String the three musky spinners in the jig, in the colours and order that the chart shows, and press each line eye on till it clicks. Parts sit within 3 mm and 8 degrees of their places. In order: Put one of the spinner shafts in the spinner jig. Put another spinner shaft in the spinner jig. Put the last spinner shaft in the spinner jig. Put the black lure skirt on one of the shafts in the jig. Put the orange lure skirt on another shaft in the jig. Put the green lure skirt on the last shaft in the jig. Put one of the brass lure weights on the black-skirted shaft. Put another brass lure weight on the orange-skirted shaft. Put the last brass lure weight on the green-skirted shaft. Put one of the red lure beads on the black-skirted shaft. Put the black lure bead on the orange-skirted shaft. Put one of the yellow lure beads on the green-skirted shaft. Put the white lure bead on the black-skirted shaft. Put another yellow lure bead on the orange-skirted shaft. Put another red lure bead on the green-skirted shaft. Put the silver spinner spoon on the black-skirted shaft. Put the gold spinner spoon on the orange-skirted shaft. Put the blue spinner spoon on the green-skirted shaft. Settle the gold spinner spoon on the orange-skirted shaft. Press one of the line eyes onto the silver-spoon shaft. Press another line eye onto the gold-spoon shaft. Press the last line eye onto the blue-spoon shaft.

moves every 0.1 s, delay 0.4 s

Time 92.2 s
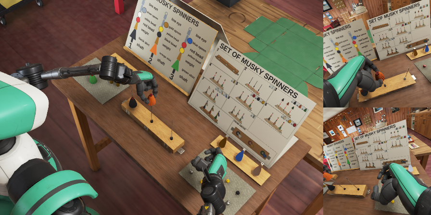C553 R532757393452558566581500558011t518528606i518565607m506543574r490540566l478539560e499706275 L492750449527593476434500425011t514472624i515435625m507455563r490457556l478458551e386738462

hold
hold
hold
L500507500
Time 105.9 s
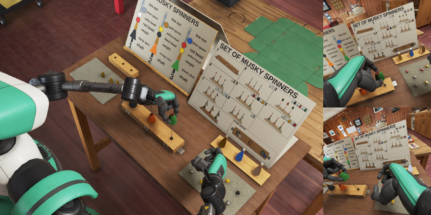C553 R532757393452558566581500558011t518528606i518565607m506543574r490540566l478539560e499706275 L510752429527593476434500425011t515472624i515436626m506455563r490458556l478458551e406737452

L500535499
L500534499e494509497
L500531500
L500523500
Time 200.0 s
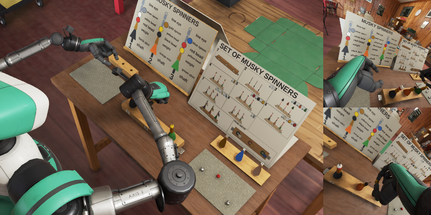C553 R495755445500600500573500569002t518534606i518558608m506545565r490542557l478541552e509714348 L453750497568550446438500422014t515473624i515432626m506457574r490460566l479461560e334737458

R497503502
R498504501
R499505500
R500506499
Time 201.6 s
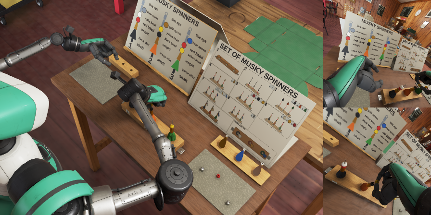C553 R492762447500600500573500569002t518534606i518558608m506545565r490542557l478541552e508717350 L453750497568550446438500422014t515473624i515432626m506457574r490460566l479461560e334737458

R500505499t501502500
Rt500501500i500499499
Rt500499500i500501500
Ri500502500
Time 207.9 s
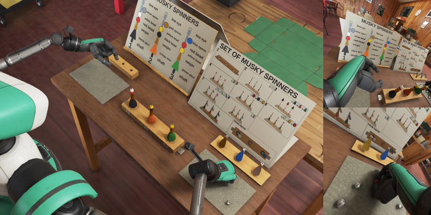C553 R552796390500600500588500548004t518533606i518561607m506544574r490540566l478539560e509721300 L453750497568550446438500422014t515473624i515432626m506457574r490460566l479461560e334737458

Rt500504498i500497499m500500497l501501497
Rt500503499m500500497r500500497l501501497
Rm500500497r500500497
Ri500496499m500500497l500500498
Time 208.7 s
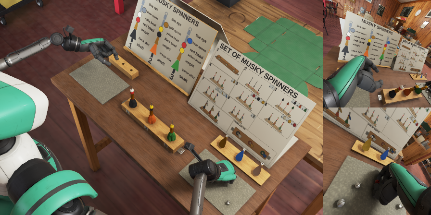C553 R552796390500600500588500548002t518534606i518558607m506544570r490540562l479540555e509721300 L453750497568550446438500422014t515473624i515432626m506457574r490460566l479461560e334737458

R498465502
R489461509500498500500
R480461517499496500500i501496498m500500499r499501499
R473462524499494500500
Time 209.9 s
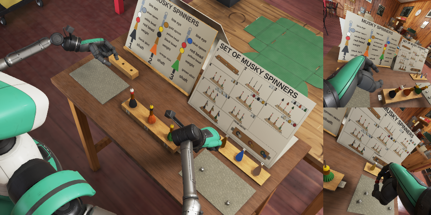C553 R535763406500600500581500558002t518534606i519558608m507544564r490542557l478541553e513714305 L453750497568550446438500422014t515473624i515432626m506457574r490460566l479461560e334737458

R479500518
R490501508500498500500
R496500502
hold
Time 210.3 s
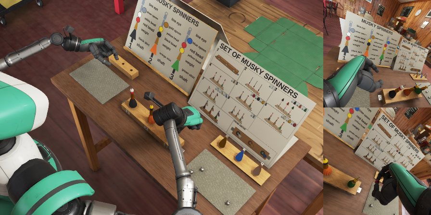C553 R519755420500600500575500567002t518534606i519558608m507544564r490542557l478541553e514713319 L453750497568550446438500422014t515473624i515432626m506457574r490460566l479461560e334737458

R500500500
hold
R499500501
R497500502
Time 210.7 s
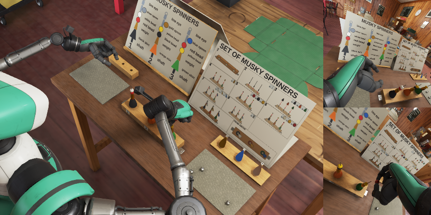C553 R513755425500600500572500569002t518534606i519558608m507544564r490542557l478541553e514714324 L453750497568550446438500422014t515473624i515432626m506457574r490460566l479461560e334737458

R496501503
R496501504
R496501504
R496501503
R497502502
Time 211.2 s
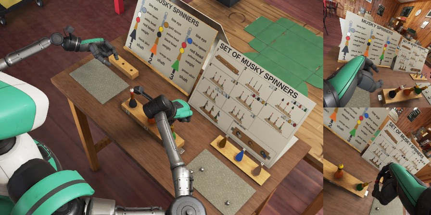C553 R513755425500600500572500569002t518534606i519558608m507544564r490542557l478541553e514714325 L453750497568550446438500422014t515473624i515432626m506457574r490460566l479461560e334737458

R499504501
R500505500
R500506499
R500506499
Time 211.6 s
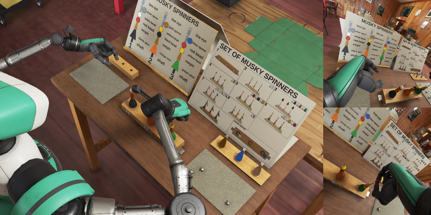C553 R511756427500600500572500569002t518534606i519558608m507544564r490542557l478541553e514715327 L453750497568550446438500422014t515473624i515432626m506457574r490460566l479461560e334737458

R500506500t501503499r500501500
R500505500
R500505500
R500505500
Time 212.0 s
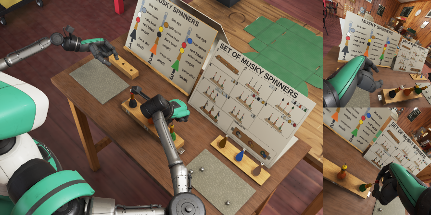C553 R511758427500600500572500569002t518534606i519558608m507544564r490542557l478541553e514715327 L453750497568550446438500422014t515473624i515432626m506457574r490460566l479461560e334737458

R500506500
R500505500
R500505500
R500505500
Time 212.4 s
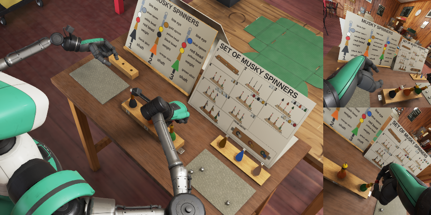C553 R511760427500600500572500569002t518534606i519558608m507544564r490542557l478541553e514716327 L453750497568550446438500422014t515473624i515432626m506457574r490460566l479461560e334737458

R500506499
R500505499
R500505500
R500505500
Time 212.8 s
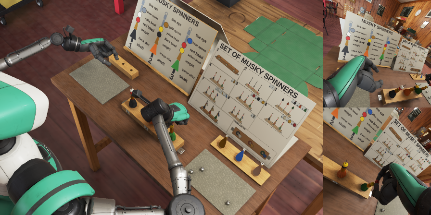C553 R511763427500600500572500569002t518534606i519558608m507544564r490543557l478541553e513717327 L453750497568550446438500422014t515473624i515432626m506457574r490460566l479461560e334737458

R500505500t500502499i500497498
Rt500501500i500499500
Rt500499500i500501500
Rt500498500i500501500
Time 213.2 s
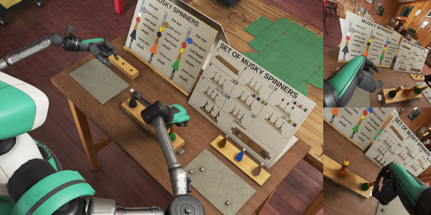C553 R511765427500600500572500569002t518534606i519558608m507544564r490543557l478541553e513718326 L453750497568550446438500422014t515473624i515432626m506457574r490460566l479461560e334737458

Rt500498500i500502499
Rt500497501i500502500
Rt500495500i500506500m500500502r500499501l500500501
Rt499497500i499505501m500499505r500500503
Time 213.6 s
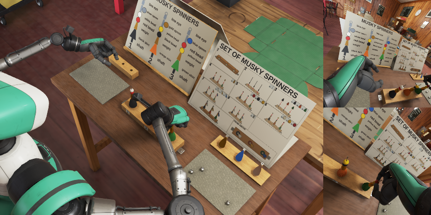C553 R511766427500600500572500569003t518533607i518559608m507544564r490543557l478541553e513718326 L453750497568550446438500422014t515473624i515432626m506457574r490460566l479461560e334737458

Ri499504500m500500506r500498506l501497503
Rm500500506l501498504
Rm500500505r500500503
Rr500500502l500500502
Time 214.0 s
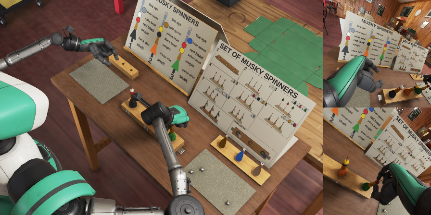C553 R511766427500600500572500569008t518530607i518562608m507544564r490542558l478541553e513718326 L453750497568550446438500422014t515473624i515432626m506457574r490460566l479461560e334737458

Rm500500502r500500502l500500502
hold
Rl500500502
R499498500r500500501
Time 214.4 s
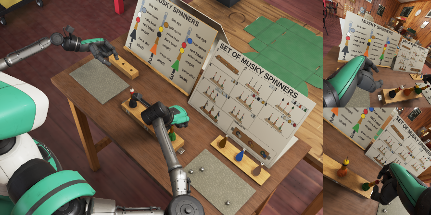C553 R511766427500600500572500569012t517528607i517566608m507544572r490541563l479539557e513718326 L453750497568550446438500422014t515473624i515432626m506457574r490460566l479461560e334737458

R499491500
R500481500
R500467499m500500501
R501459499500501500500t500501500
R504466498500502500500t500503499i500497499m500500499r500500499l501500499
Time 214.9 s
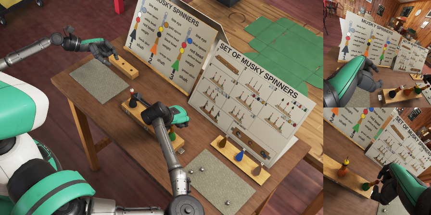C553 R511766427500600500572500569012t517528607i517566608m507544574r490541566l478539559e513718326 L453750497568550446438500422014t515473624i515432626m506457574r490460566l479461560e334737458

R509479496501505500500t500502500i500498500m499500500r500499500l501500500
R518490492502510500500t500502499i500498499m500500499
R527496488504515500500t501500500i500500501m500500501r500500501
R533499486505518500500
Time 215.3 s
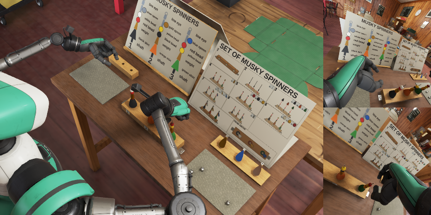C553 R511752427500600500573499569011t517528607i517566608m507544574r490541566l478539560e514714327 L453750497568550446438500422014t515473624i515432626m506457574r490460566l479461560e334737458

R535501484505519500500t500499500
R534502485504517500500
R532504486504515500500
R528505488504515499500
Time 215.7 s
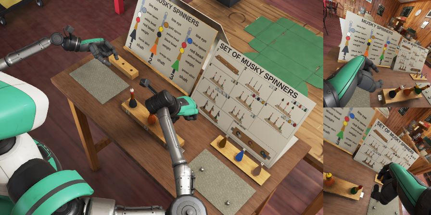C553 R520749423501600504583497556008t518530606i518564608m506544574r490540566l479539559e514712324 L453750497568550446438500422014t515473624i515432626m506457574r490460566l479461560e334737458

R524506489504517499500
R526508488505518500500
R529509487505519500500
R532510486505520500500
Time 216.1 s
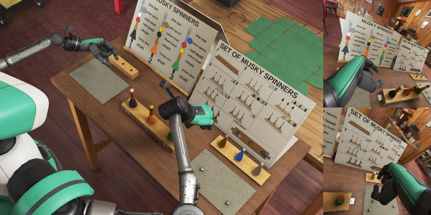C553 R533750418502599510594494535009t518530606i518564608m506544574r490540566l479539560e514712319 L453750497568550446438500422014t515473624i515432626m506457574r490460566l479461560e334737458

R532510486505519499500
R532511486505519499500
R532511486505519499500
R532511486505520500500
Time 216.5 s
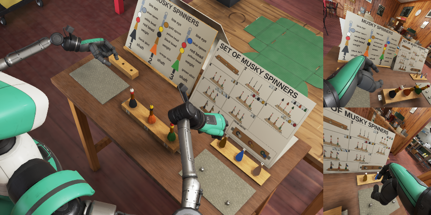C553 R544753413506599516599492509009t518530606i518564608m506544574r490540566l479539560e514714317 L453750497568550446438500422014t515473624i515432626m506457574r490460566l479461560e334737458

R532510486505520500500
R532510486505519500500
R530511486505519499500
R525510488505519499500
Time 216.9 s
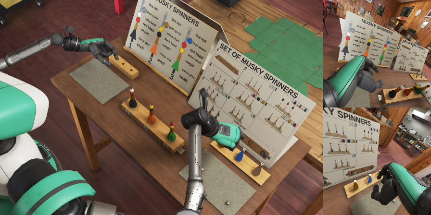C553 R558758407512597521598492481009t518530606i518564608m506544574r490540566l479539560e514716317 L453750497568550446438500422014t515473624i515432626m506457574r490460566l479461560e334737458

R521510491505519499500
R520510492504516500500
R521513491503514500500
R524519489504515499500
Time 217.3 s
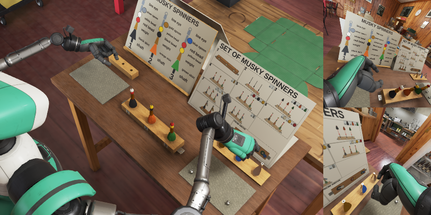C553 R571762401518595524589494454009t518530606i518564608m506544574r490540566l479539560e513718319 L453750497568550446438500422014t515473624i515432626m506457574r490460566l479461560e334737458

R525524489504516499500
R520521491504514500500
R512514495503509500500
R506506498501505499500
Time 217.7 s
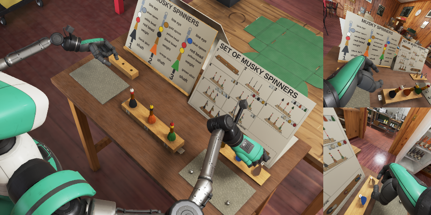C553 R580767397524594524576497435009t518530606i518564608m506544574r490540566l479539560e513719324 L453750497568550446438500422014t515473624i515432626m506457574r490460566l479461560e334737458

R502502499
hold
hold
R501505501
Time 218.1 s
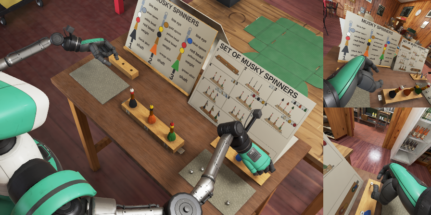C553 R587775394528593524564501423009t518530606i518564608m506544574r490540566l479539560e512722330 L453750497568550446438500422014t515473624i515432626m506457574r490460566l479461560e334737458

R504511502
R506517504e498501511
R507518504e498499513
R505514504
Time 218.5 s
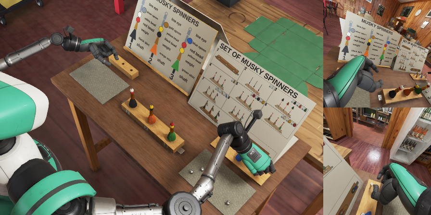C553 R588775394529593524563500423009t518530606i518564608m506544574r490540566l479539560e512722331 L453750497568550446438500422014t515473624i515432626m506457574r490460566l479461560e334737458

R503509502
R501504501
hold
hold
